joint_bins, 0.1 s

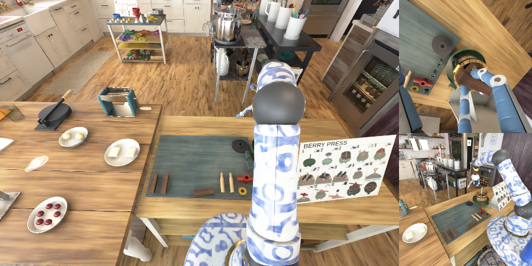R joints -5 36 -24 77 7 57 71, 630 -136 262, 18 -18 -97, 3 -98 19, 88, tips 0 -117 122, 18 10 148, -17 8 148. Torso joints 572. Base. Camera 20 153 795, 68 1 -74, 2 -100 0

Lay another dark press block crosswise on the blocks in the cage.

133 132 126 125 130 127 131 131 128 128 128 128 128 128 128 128 128 128 128 128 128
